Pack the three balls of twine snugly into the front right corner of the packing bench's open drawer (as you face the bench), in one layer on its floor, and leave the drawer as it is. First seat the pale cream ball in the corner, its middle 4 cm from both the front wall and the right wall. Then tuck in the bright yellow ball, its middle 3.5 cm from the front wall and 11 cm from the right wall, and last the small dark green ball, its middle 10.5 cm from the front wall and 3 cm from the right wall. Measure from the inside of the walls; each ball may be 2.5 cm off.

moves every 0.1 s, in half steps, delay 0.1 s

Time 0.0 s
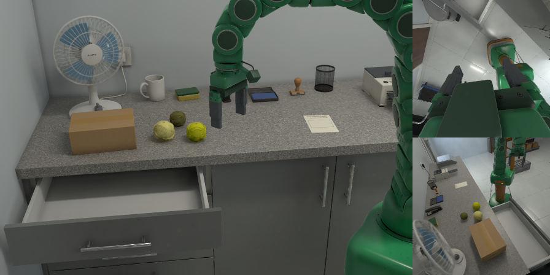C526 R512632544501600500563500578094e577547538

hold
R494504512501500502500
R486510532502500503500
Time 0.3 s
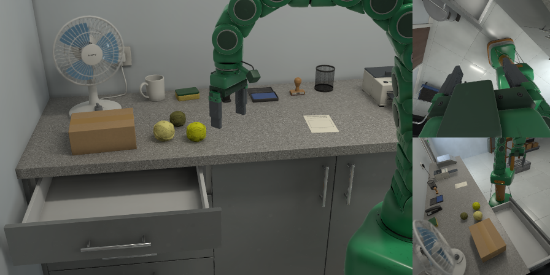C526 R512632544500600500563500578094e577547538

R475520554503498505500
R464526574505496507500
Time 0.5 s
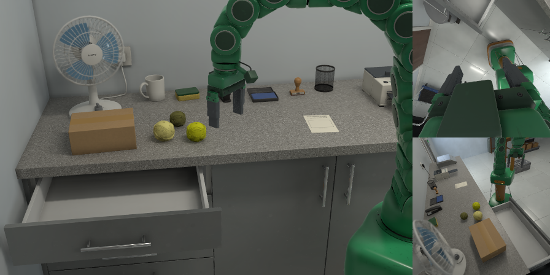C526 R510634548499600501563500578094e576548539

R459532587506496508500
R458534593506498508500
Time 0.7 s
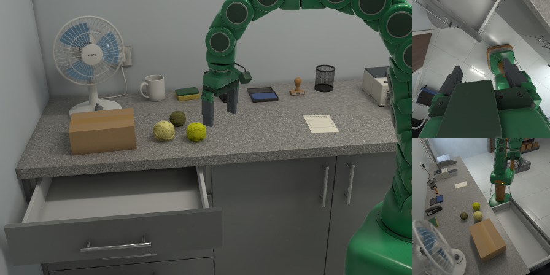C526 R506637557496600502562500579094e573549544

R455534593506498508500
R455532593509496509500
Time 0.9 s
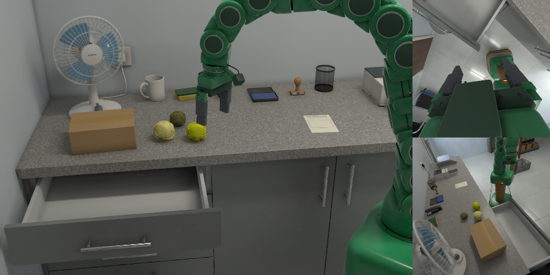C526 R501641567494600504561501579094e569552549

R457532591509496509500
R455532593507498510500
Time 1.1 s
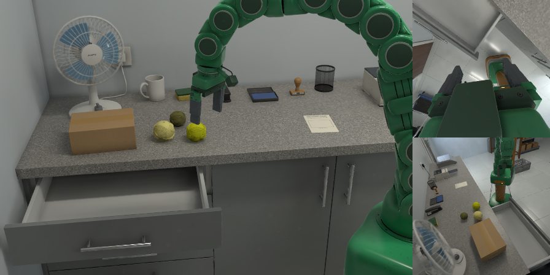C526 R496644577491599507560500580094e565555555

R455530593507498510500
R455530593507496510500
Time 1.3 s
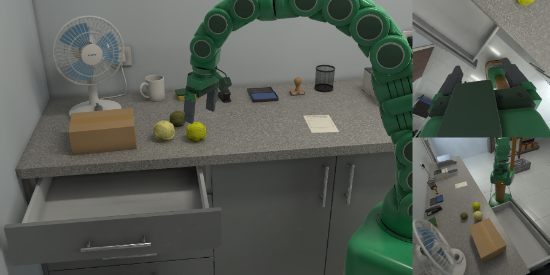C526 R491648587488599508559501581094e561558561

R457534591507496510500
R455534593509498509500
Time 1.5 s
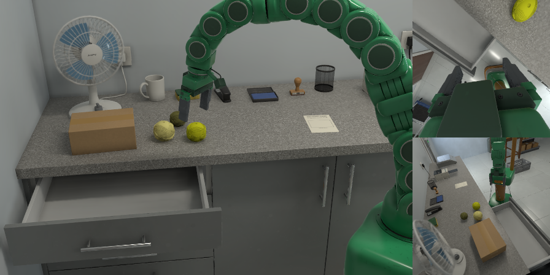C526 R486651597485598510558501582094e558562567

R455530593509498509500
R455532593507496510500
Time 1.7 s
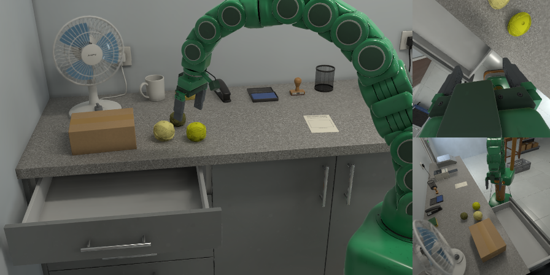C526 R481655606482598512557500582094e554566573

R458534593507496510500
R457532591507498510500
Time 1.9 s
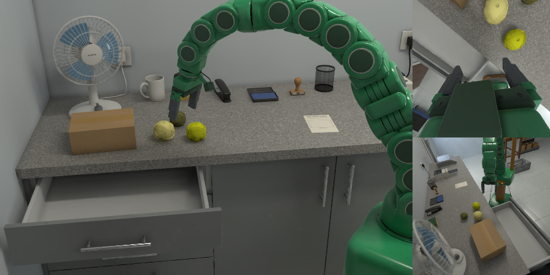C526 R476659616479597514556501583094e550571579

R454536591507498510500
R453540586507498507500
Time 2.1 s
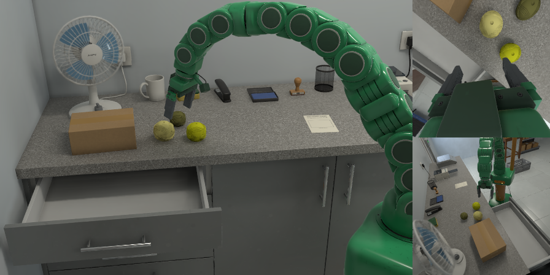C526 R471662626476596515555501583094e546576585

R457542579506498505500
R460542572505498507500
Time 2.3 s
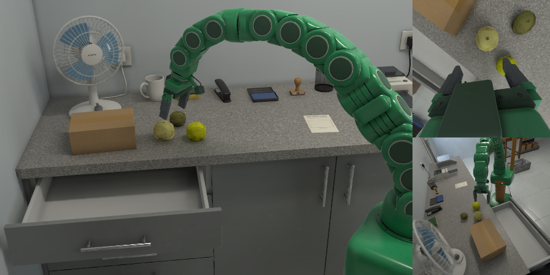C526 R466667635474595517554500584094e542582590

R467538555
R475530537
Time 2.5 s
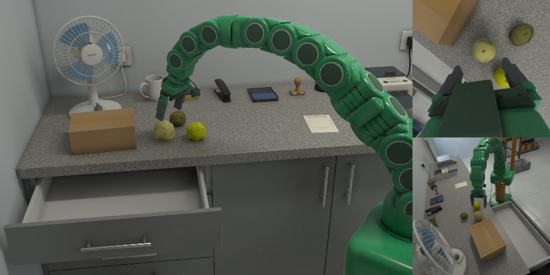C526 R462671643472594518554500584094e538589595

R485516518
R495508506
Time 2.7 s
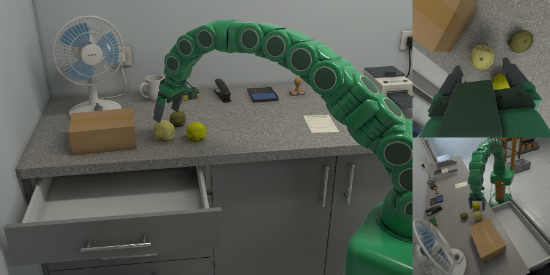C526 R460674646472594518554500584094e535593598

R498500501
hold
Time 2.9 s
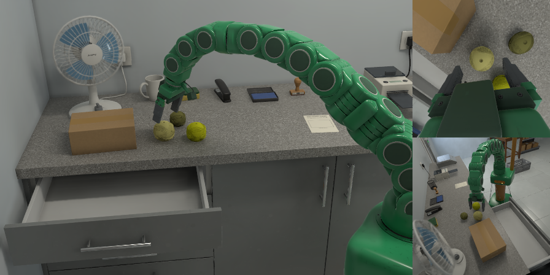C526 R460675646471594518554500584094e534594598

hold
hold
